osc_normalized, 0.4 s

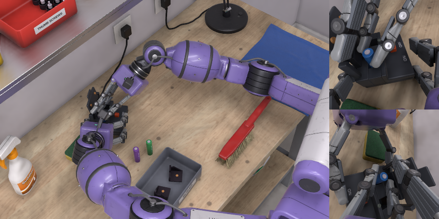R 808 165 991, 23 77 -60, 93 1 37, 23. L 796 166 943, 47 -69 -55, -84 -54 -4, 101. Camera -11 738 2201, 43 -45 -78, -75 -66 -3

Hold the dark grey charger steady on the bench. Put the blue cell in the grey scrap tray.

[0.002, 0.000, 0.000, 0.000, 0.000, 0.000, 0.84, 0.000, -0.001, 0.000, 0.000, 0.000, 0.000, -0.42]
